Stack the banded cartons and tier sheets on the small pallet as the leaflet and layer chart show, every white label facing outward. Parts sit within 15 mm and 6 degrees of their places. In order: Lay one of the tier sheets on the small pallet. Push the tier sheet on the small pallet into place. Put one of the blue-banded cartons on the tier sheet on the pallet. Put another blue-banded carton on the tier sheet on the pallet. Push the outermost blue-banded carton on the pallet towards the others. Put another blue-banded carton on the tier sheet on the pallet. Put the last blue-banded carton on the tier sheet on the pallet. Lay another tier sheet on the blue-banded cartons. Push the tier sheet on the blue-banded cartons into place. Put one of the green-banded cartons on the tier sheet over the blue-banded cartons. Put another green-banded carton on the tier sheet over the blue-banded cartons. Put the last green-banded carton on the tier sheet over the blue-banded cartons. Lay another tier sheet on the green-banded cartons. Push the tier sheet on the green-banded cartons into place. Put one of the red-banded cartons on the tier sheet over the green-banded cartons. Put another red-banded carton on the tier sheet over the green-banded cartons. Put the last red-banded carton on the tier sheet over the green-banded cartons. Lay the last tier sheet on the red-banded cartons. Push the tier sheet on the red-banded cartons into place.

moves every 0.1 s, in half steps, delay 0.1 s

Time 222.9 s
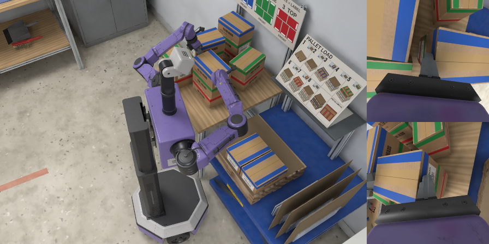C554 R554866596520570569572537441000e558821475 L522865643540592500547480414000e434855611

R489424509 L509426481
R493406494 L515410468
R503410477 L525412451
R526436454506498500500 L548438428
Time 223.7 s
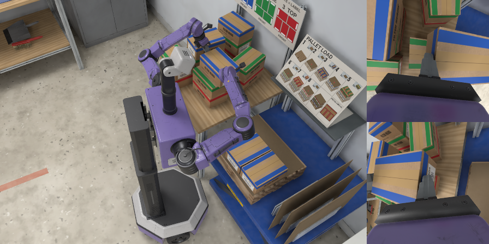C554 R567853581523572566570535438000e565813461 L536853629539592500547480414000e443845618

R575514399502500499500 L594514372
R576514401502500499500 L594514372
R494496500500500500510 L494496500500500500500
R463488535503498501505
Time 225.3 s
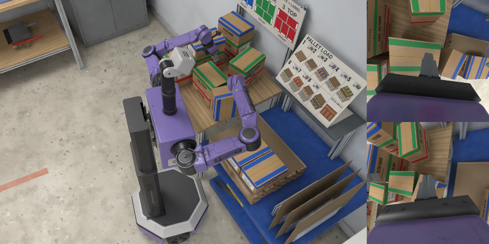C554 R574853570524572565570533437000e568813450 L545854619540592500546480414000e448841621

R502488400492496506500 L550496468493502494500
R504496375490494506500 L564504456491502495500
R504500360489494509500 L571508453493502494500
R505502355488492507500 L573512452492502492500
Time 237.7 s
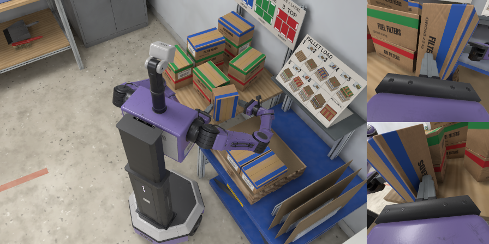C554 R575903582424514564565509575000e588860476 L538904573557500582582500443000e456864581

hold
R477496497 L519494505
R477490497 L519490503
R478480494 L520478500
R477466492499492503500 L520464496
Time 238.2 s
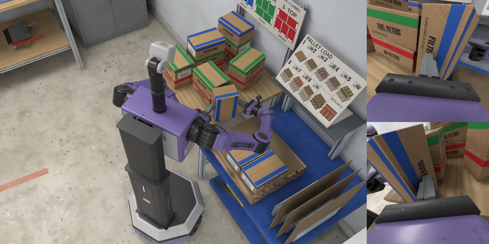C554 R575903582425514564565509575000e589860475 L538904573557500582582501443000e456864582

R476450488496492502500 L519448494497504497500
R473440487492492501500 L517438493491504495500
R471440488485494500500 L514436492484504494500
R472440490480494500500 L516438496479504491500
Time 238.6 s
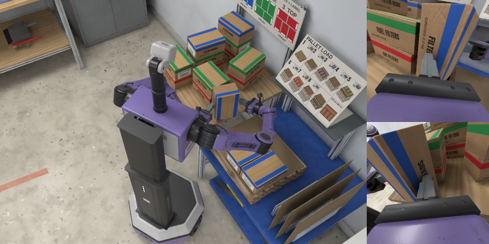C554 R576897580425519563566512574000e591855472 L539897571557505582582497443000e456860584

R475444491475494497500 L516440498474502489500
R474442489472492496500 L516440498471502488500
R472442490471492497500 L516440496469502489500
R472442490469494498500 L516438496469504489500
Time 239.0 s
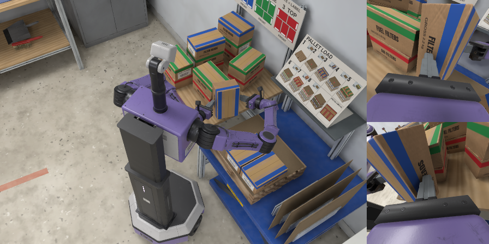C554 R576889579426533559567522571000e594847469 L539890570557517580582483445000e454858586

R497500497502500499500 L497500497502500499500
L496516502514500503500
hold
hold
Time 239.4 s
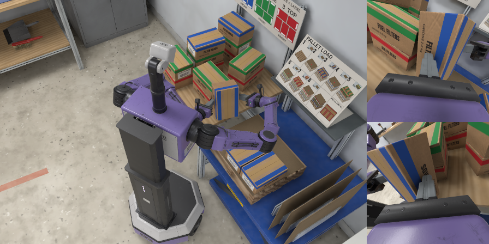C554 R576889579427534559567521571000e594847469 L538890570557516581582484446000e454858586

hold
R494502500499500503500 L506498504499500498500
R489504500498502505500 L509498505498500496500
R484504498 L513498505
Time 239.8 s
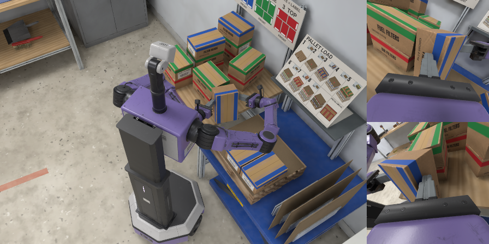C554 R576889579427533559567521571000e594847469 L539890570557516581582483445000e454857586

R481504497497500503500 L515498505
R481502497 L515496505
R483500496 L515492505
R482494492 L515488500
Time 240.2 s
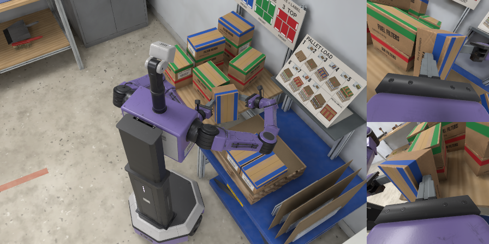C554 R576889578428533561568522569000e594847467 L539890570556516581583483446000e455858586

R485488489 L516482498
R485480485 L518474492
R483472481 L517466489
R480468482 L514462486
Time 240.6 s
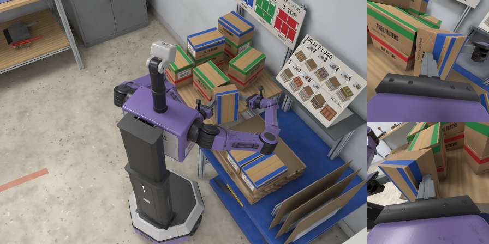C554 R577888577428534561569523569000e594846465 L540889569556518581583483447000e456857585

R478470483 L512464486
R478476490 L514468492
R479480491 L514474496
hold
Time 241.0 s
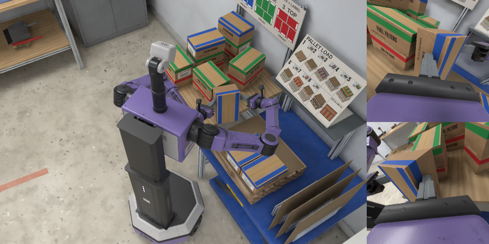C554 R577885575428534561569523568000e594844463 L540886567556518581583483447000e458855585

hold
hold
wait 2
R482492494499496503500 L513486501500504496500
R486492488496498502500 L517486499498506494500
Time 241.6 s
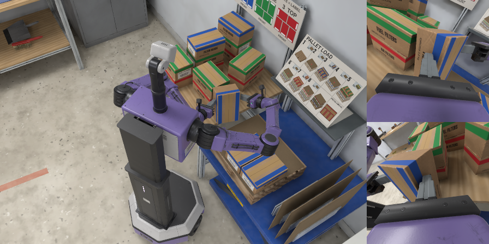C554 R577885575428534561569523568000e594844463 L540885566556518581583483447000e458855585

R496492480490502502500 L526486496491510493500
R503490471486506502500 L534486492486514493500
R512490462479512502500 L541484489482518492500
R516492456477514501500 L547486487477522492500
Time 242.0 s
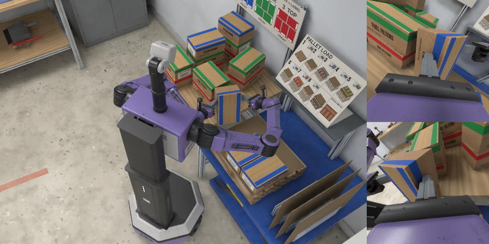C554 R580885572432539562572527563000e594841459 L543886566559524577581478445000e455858585

R520492455473516503500 L550486486475522493500
R520492455473516503500 L552486485474524494500
R520492455472518505500 L552484485474524494500
R518492454473518507500 L552484485474524496500
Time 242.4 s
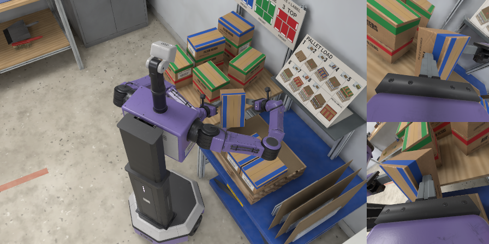C554 R588885564440550562580536549000e594837451 L550886563567535565574468441000e452862585

R511494454475520508500 L548486484477524497500
R505496455477520507500 L541486483480526498500e481522497
R490500456480522508500 L529490486483530496500
R478502457484524509500 L519494488489534494500
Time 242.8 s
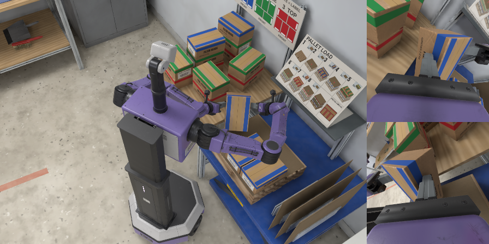C554 R594886556447558562585544531000e592835444 L556887561573546550567460438000e448865585

R465506458488526512500 L509498490493536494500
R458508457489526511500 L502498490495536493500
R454510458490528513500 L500500489498538494500
R453510459492528512500 L501500487497538493500
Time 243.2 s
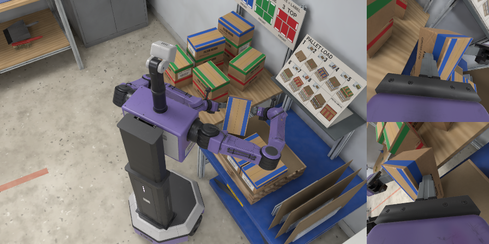C554 R592888548456562566587548512000e588832434 L556889560581549533556457429000e440867588

R453510459492528512500 L501500487497538493500
R451510460492528512500 L502500484496538495500
R452510462493528514500 L504500483496538495500
R454510463493528514500 L506500482496538495500
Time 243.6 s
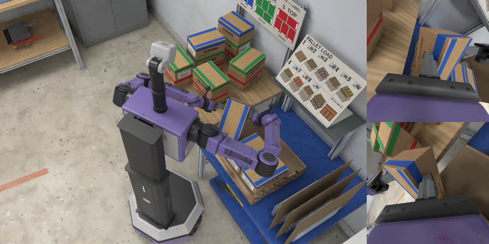C554 R588891541467563570585552493000e583829425 L555892560585550515541456420000e433866591

R459510469493526514500 L513500484496534495500
R468510476493524514500 L519500488497530497500
R483506490494520511500 L530496494497524499500
R496506502492518512500 L541496500496518502500
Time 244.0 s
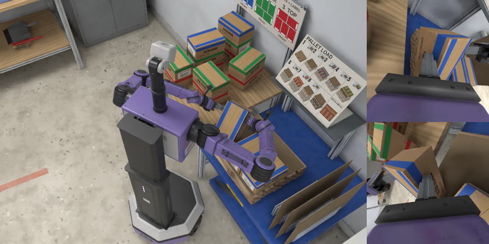C554 R585894535475565572580556478000e579827420 L555895559586552501528455415000e431863593

R511504511491516510500 L550494505497512503500
R518504516489514511500 L555496507498510505500
R519508520490512508500 L558500510500508504500
R523510523490512508500 L558504510500508504500
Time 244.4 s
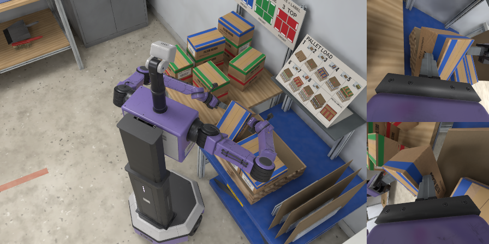C554 R588896535480569570573558464000e580827421 L562897563582557494524456413000e439855594

R521512524492512508500 L558506510500508504500
R519512525493512509500 L557508511499508507500
R518512523493514509500 L556510509499508507500
R514516522491514510500 L553512508500508506500
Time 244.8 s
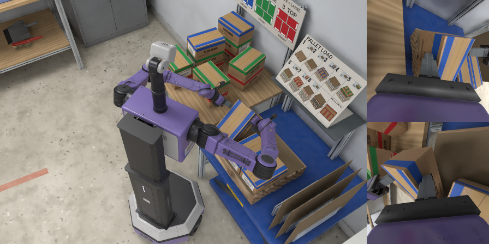C554 R594899537483573567567558454000e582828424 L569899566578562491524458412000e446852593

R510518520489516511500 L550516505501510508500
R502522516488516512500 L544518501502510510500
R490522508486516514500 L530520494499510513500
R477524501482514514500 L515520485496510517500
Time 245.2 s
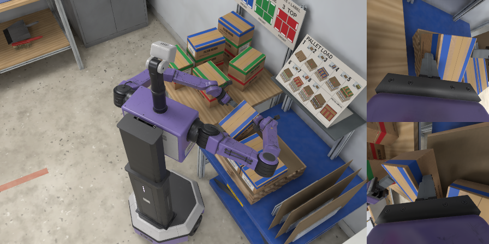C554 R598904538486578561557557441000e585830429 L577904570571569489523461411000e457848588

R460524493478510516500 L494522476491508519500
R450522488476506514500 L477522466488506522500
R441518483474502515500 L465522458483504522500
R440516482474500515500 L459520454481502523500
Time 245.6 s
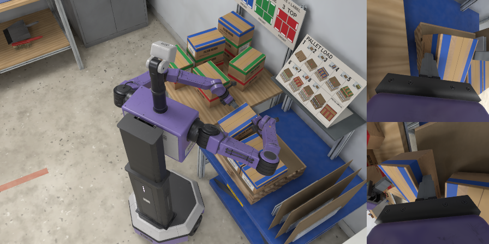C554 R595909535484585550547551428000e587831431 L575908569561578484526462411000e460847586

R443512483476498514500 L461518453481502523500
R450510484479496513500 L465514458482502520500
R459506491485496511500 L476508462486502514500
R468500496492496508500 L482504468489502509500
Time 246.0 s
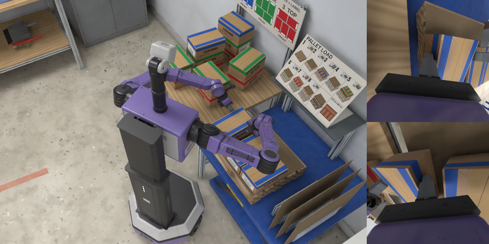C554 R587913531478591536543542420000e588833433 L569912565549584478532459414000e460847586

R477496503498496505500
hold
hold
hold
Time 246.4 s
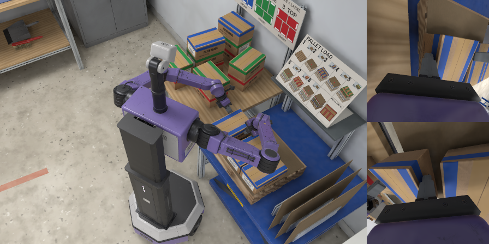C554 R586914530476592532542539418000e588833434 L567913564546585476533458415000e460847586

R484490509 L500496478495500498500
R483490507505494502500 L497496477
R478492505 L489496474495498498500
R475492502505492502500 L483498470495496498500
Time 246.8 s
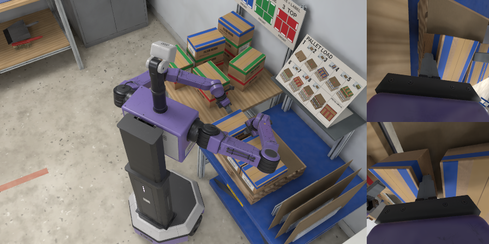C554 R585914529476592531543539419000e588833434 L566913563546585476534458416000e459847587

R472494501505490502500 L480498467495494498500
R474496500505490502500 L480502467
R477498503502490504500 L485506469493496503500
R483502507498492505500 L494510474492498506500
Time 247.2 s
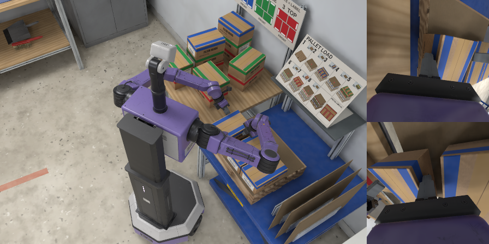C554 R582915528474592530546539420000e588833434 L562914561547585478537458417000e456846589

R491506510492494508500 L502514480489500509500
R496510512489496509500 L509516481488502512500
R499510513489496509500 L513518484486502512500
R499510513489498509500 L513516484486502512500
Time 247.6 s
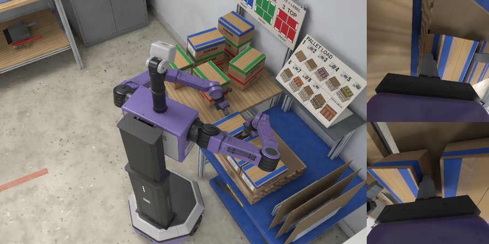C554 R583918528470593521546533417000e590835438 L563917561540588474541457419000e460848586

R496504512494498507500e506518524 L510512483488502507500
R495500513498498505500 L508508484491502504500
hold
hold
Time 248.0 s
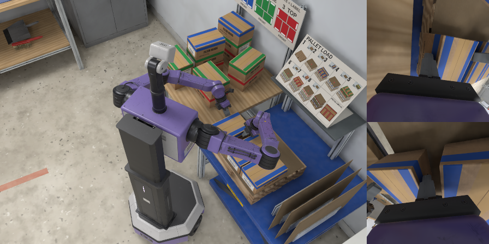C554 R583918528468593516545530416000e591837441 L563918561536588470542456421000e463849584

R495500513503498503500
hold
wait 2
R497498508505502502500 L506504493497502499500
R499496503505504502500 L502502504497506499500
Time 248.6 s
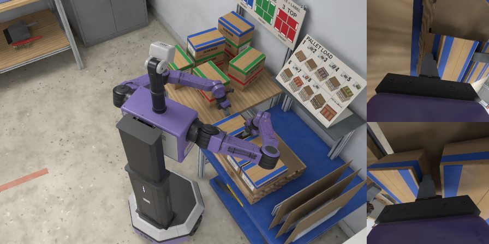C554 R583918528468593516545530416000e591837442 L563918561536588470542456421000e463849584

R500490500 L497502503
R500480500 L490502502
R502462499 L473500492503500501500
R500448496 L459498485506500504500
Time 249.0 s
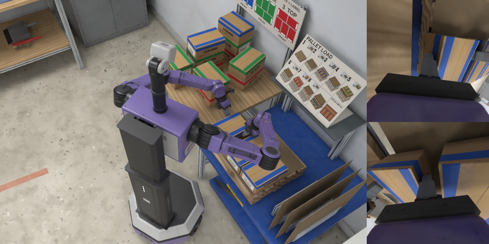C554 R584916528468593518543531415000e590836440 L562918562535588468540455420000e461849585

R500440494 L452498472509500507500
R500442489 L454500467511502506500
R498454484 L470500465509502505500
R496468476500502500500 L488500466506502504500
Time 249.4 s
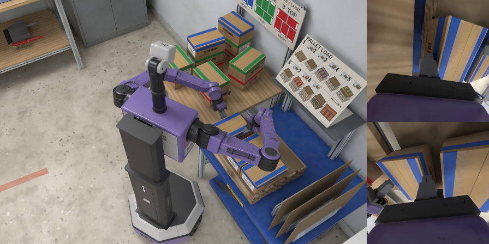C554 R584907526468593518543532416000e589833436 L555918557532591473541461418000e458846588

R495480467 L505498470
R495486463 L511498463
R496488460 L515498459
R496488460 L518500460
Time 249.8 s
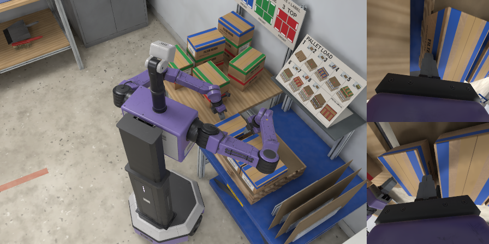C554 R583904521468593519543532415000e586830431 L555918553531592475542463417000e460845587

R495490461498502501500 L521500461
R495490463 L520500464
R494492470 L517500467
R497494477 L513500473
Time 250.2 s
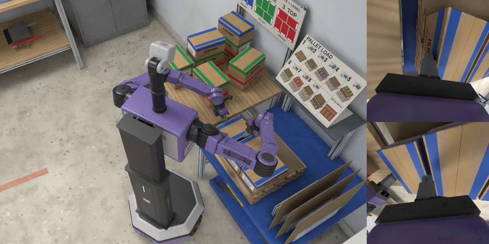C554 R582902515468593518542531415000e583828426 L558918548531592475542463417000e463845584

hold
hold
R501500497
hold
